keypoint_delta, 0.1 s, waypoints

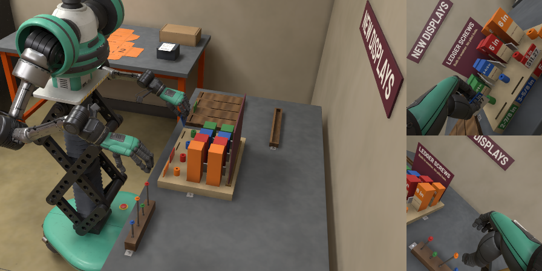R -163 751 935, 25 97 -1, 97 -25 -1, 65, tips 15 6 125, 21 87 126, 4 87 125, -12 87 122, -27 89 109. L -42 900 1475, 42 90 10, -80 33 50, 0, tips 16 -41 124, 21 -55 126, 5 -52 124, -12 -48 121, -28 -50 109. Base. Camera 1804, 3 56 83, 100 -5 0

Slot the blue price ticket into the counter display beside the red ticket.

R500500500496501499505499500t500499500i500499500m500500500r500500500l500499500 L489502449493504500501501496t501468483i498523488m500507496r500503499l500499500 B500500500
